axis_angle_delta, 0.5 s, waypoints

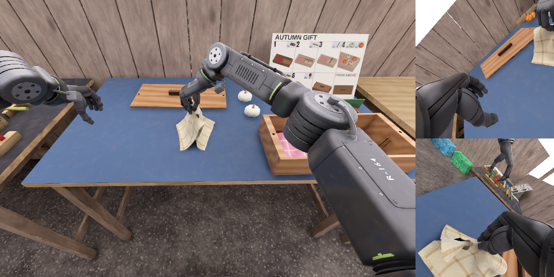R 617 61 122, 3 2 -100, 2 100 2, 0, tips 9 32 105, 17 40 105, 2 42 106, -11 38 102, -23 40 92. L 535 335 172, 8 -1 -100, -100 -1 -8, 44, tips 13 -11 105, 18 -67 105, 3 -68 105, -11 -68 102, -24 -70 92. Base. Head 0 46. Camera 135 2 483, 69 0 -72, 0 -100 0

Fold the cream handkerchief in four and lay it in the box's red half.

right position: 0.0 -0.1 1.9; thumb: 0.5 2.3 -0.9; index: 0.0 -1.1 -0.5; middle: 0.1 -0.7 -0.4; ring: 0.0 0.0 0.0; little: 0.0 0.0 0.0
left position: 0.0 0.0 0.0; gripper: 4.5; thumb: 0.0 0.0 0.0; index: 0.0 0.0 0.0; middle: 0.0 0.0 0.0; ring: 0.0 0.0 0.0; little: 0.0 0.0 0.0
base: 0.0 0.0 0.0
